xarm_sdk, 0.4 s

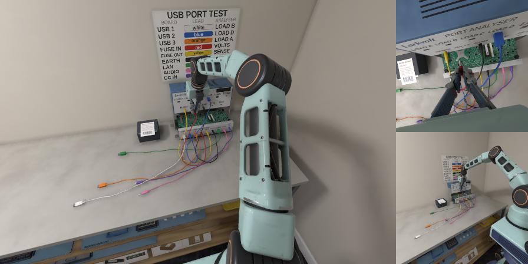R 734 -47 1040, 31 3 -95, 5 -100 -1, 9. Base. Camera 1 115 1555, 72 -18 -67, -24 -97 0
arm.set_servo_cartesian([734.0, -47.0, 1040.3, -179.2, -17.8, 2.9])
arm.set_gripper_position(55)
base.move(0.0, 0.0, 0.0)

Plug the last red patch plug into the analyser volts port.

arm.set_servo_cartesian([760.5, -59.5, 1017.8, -179.5, -18.2, -0.1])
arm.set_gripper_position(0)
